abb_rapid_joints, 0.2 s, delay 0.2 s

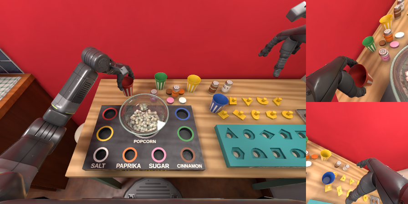R joints 65 69 -32 108 66 -97 36, 452 -404 1206, -1 0 -100, 98 -18 -1, 96, tips 15 -12 123, 24 104 125, 6 106 125, -10 40 66, -21 39 60. L joints 47 25 -34 95 41 -83 10, 549 136 1016, 1 0 -100, -89 46 -1, 71, tips 15 -6 124, 24 -100 126, 6 -84 125, -10 -41 60, -21 -41 54. Torso joints 387. Base. Head 0 52. Camera 68 -1 1472, 62 0 -79, 0 -100 0
T_ROB_R: MoveAbsJ [64.7,69.0,-32.1,108.2,66.5,-96.8,36.3], vmax, fine, tool0;
T_ROB_R: g_MoveTo 96.0;
T_ROB_R: Set_thumb [14.8,-12.0,122.8];
T_ROB_R: Set_index [23.6,104.2,124.8];
T_ROB_R: Set_middle [6.5,106.3,125.1];
T_ROB_R: Set_ring [-10.1,40.0,66.1];
T_ROB_R: Set_little [-21.0,39.2,60.0];
T_ROB_L: MoveAbsJ [46.5,25.4,-33.8,95.4,41.3,-82.7,9.7], vmax, fine, tool0;
T_ROB_L: g_MoveTo 70.8;
T_ROB_L: Set_thumb [15.4,-6.3,124.5];
T_ROB_L: Set_index [23.7,-99.7,126.3];
T_ROB_L: Set_middle [6.1,-84.4,125.1];
T_ROB_L: Set_ring [-9.7,-41.0,59.7];
T_ROB_L: Set_little [-21.3,-40.8,53.8];
Set_torso [386.7];
Set_base [0.0,0.0,0.0];
Set_head [0.0,51.6];

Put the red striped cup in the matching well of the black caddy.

T_ROB_R: MoveAbsJ [64.7,68.9,-32.1,108.0,66.4,-96.8,36.2], vmax, fine, tool0;
T_ROB_R: Set_thumb [15.5,-12.3,123.0];
T_ROB_R: Set_index [23.5,105.2,124.8];
T_ROB_R: Set_middle [6.5,106.3,125.2];
T_ROB_R: Set_ring [-10.2,40.1,65.8];
T_ROB_R: Set_little [-21.3,39.2,60.4];
T_ROB_L: MoveAbsJ [33.8,38.9,-26.0,114.6,46.5,-85.3,14.0], vmax, fine, tool0;
T_ROB_L: g_MoveTo 55.9;
T_ROB_L: Set_thumb [15.2,-9.8,124.5];
T_ROB_L: Set_index [23.8,-99.5,126.3];
T_ROB_L: Set_middle [6.1,-80.3,124.6];
T_ROB_L: Set_ring [-9.8,-41.1,59.6];
T_ROB_L: Set_little [-21.0,-40.8,53.6];
Set_base [0.0,-0.1,0.0];
